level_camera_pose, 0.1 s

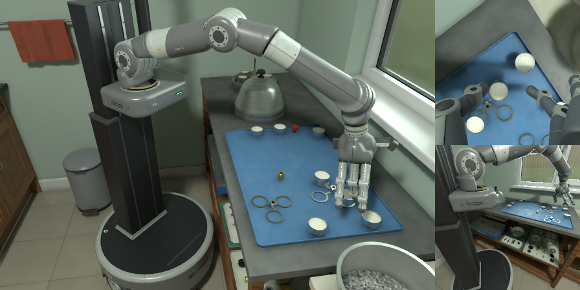R 413 625 747, 20 97 -12, -51 0 -86, 72, tips 0 -49 176, 30 115 164, 0 47 178, -30 118 163. Base. Camera 1508, -1 54 84, 100 2 0
R603656437520597488449500414072t500500500i500500500m500500500r500500500 B500500500

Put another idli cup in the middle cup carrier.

R607654427526595485449500414074t500499500i500509493m500501500r500505496
